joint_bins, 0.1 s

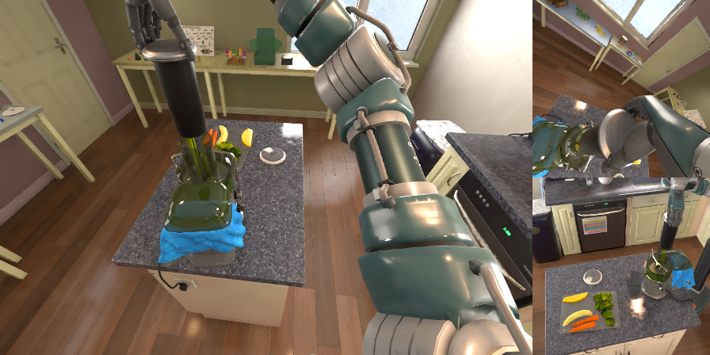R joints 109 29 -65 66 89 -91 0, 629 -92 601, 1 -5 -100, 77 64 -2, 89, tips 15 -9 124, 21 95 125, 4 96 125, -13 95 122, -28 99 105. Torso joints 914. Base. Head -28 45. Camera 127 -42 724, 62 -33 -71, -47 -88 0

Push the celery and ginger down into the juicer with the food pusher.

128 128 128 128 128 128 128 197 128 128 128 128 128 128 128 128 128 128 128 128 128 128 128 128 128 128 128 128 128
